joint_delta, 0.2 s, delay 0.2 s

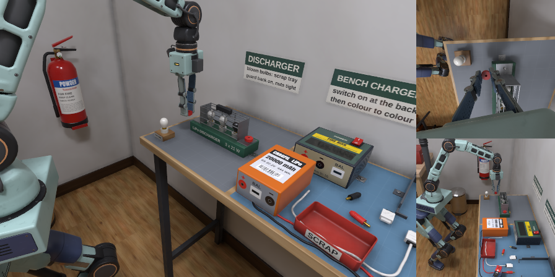R joints -22 25 0 88 0 67 78, 510 196 96, 0 0 -100, 82 57 0, 23. Torso joints 241. Base. Camera 271 -541 417, 34 80 -49, 92 -38 3

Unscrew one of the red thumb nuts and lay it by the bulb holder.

R569474544576481454193498 B500500500
